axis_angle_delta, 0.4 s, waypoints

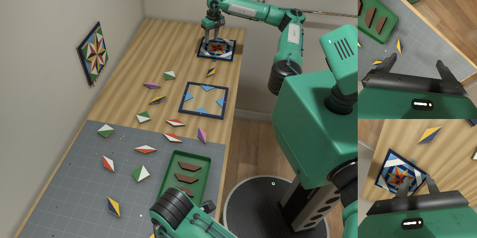R 195 -757 135, 0 0 -100, 95 32 0, 46. L 609 227 211, 0 0 -100, 0 100 0, 110. Base. Camera 645 460 975, -14 -64 -76, -97 22 -1

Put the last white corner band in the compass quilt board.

right position: -0.4 1.5 1.8; rotation: 0.98 -0.20 -0.07 0.3
left position: 0.0 0.0 0.0
base: 0.0 0.0 0.0
